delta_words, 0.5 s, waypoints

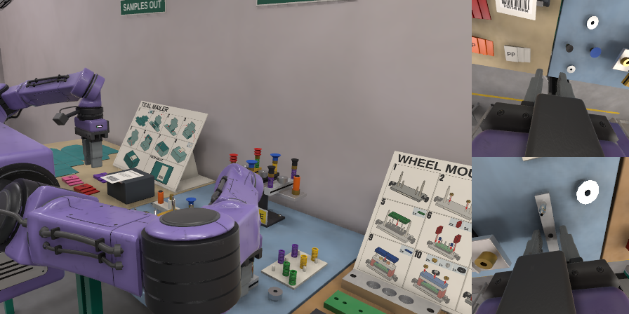R 13 449 647, 0 100 0, 73 0 -68, 34. L -386 306 990, 0 100 0, 73 0 -68, 28. Base. Camera 477, 1 27 96, 100 -4 0

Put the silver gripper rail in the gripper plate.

R down 8 tipaway 0 close 34 L right 0 B500500500
